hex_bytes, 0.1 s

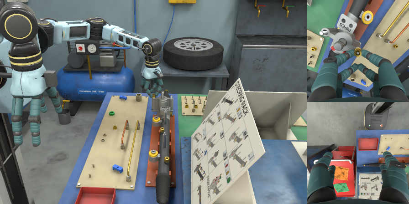R -252 346 548, 0 100 0, 6 0 100, 112, tips 19 -66 131, 19 66 131, -19 66 131, -19 -66 131. L -8 607 1221, -1 100 0, -89 -1 -46, 10, tips 19 13 131, 19 -13 131, -19 -6 128, -19 6 128. Base. Camera 757, 0 47 88, 100 0 0

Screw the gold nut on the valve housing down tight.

8038057FE8008008000008008008008008008008008008008008008008048297FB800802584DB680081B8048007E28038007E780280081A802800800800
